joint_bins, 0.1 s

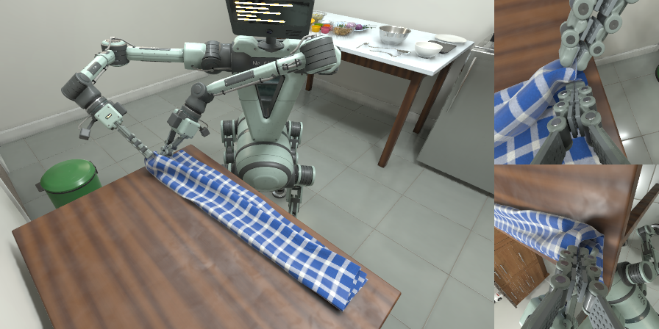R joints -26 94 30 96 -47 78 -122, 490 -380 827, 18 65 -74, -75 -40 -52, 2. L joints 112 -15 -108 88 -108 42 -107, 474 -347 783, 40 -54 -74, -76 -65 6, 0. Torso joints 207. Camera 1164 -86 1339, -77 1 -63, -1 100 2

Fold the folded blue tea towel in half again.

128 128 128 128 128 128 128 0 128 128 128 128 128 128 128 0 128
